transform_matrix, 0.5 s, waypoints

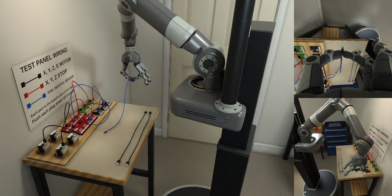R 550 -203 154, -9 7 -99, -97 -22 7, 0, tips 0 -14 159, 30 94 176, 0 9 161, -30 95 176. Base. Camera -155 898 694, 43 -78 -45, -88 -48 -1
matrix: 0.218 -0.972 -0.088 0.550 -0.972 -0.224 0.065 -0.203 -0.083 0.071 -0.994 0.154; gripper: 0.000; thumb: 0.000 -0.014 0.159; index: 0.030 0.094 0.176; middle: 0.000 0.009 0.161; ring: -0.030 0.095 0.176
base: 0.000 0.000 0.000

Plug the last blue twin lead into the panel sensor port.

matrix: 0.175 -0.975 -0.134 0.623 -0.914 -0.211 0.346 -0.138 -0.366 0.062 -0.929 0.114; thumb: 0.000 -0.002 0.151; middle: 0.000 -0.009 0.149
